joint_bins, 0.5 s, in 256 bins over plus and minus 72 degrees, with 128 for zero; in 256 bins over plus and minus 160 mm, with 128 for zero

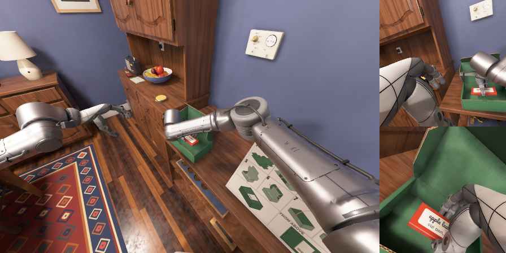R joints 88 9 -104 70 65 -83 131, 724 48 881, -1 0 -100, 72 -69 0, 47, tips 13 16 134, 25 80 136, 7 80 135, -12 80 131. L joints 2 81 -2 135 67 -36 44, 559 311 1103, 22 -46 -86, -92 21 -34, 75, tips 11 -5 134, 25 -97 135, 6 -96 136, -11 -97 131. Torso joints 757. Base. Camera 154 -5 1465, 75 6 -66, 7 -100 -1

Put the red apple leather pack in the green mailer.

120 121 122 115 124 135 128 80 128 124 129 128 130 129 128 130 128 128 128 128 128 128 128 128 128 128 128 185 128 128 128 128 128 128 128 128 128 128 128 128 128 128 128 128
